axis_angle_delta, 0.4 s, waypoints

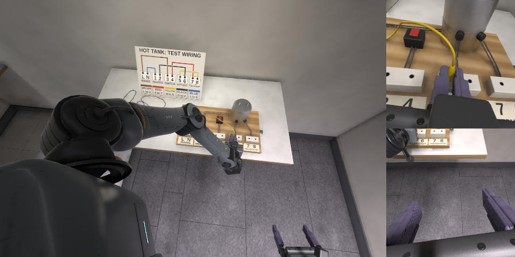R 495 -101 1062, 33 68 -65, 94 -32 14, 94. L 521 356 898, 47 80 -37, 86 -51 1, 10. Base. Head 71 63. Camera 181 60 1770, 15 43 -89, 95 -33 0

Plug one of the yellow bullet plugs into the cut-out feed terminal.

right position: 0.0 0.0 -0.1
left position: 0.0 0.0 0.0; gripper: 2.5
base: 0.0 0.0 0.0
head: -0.1 0.0
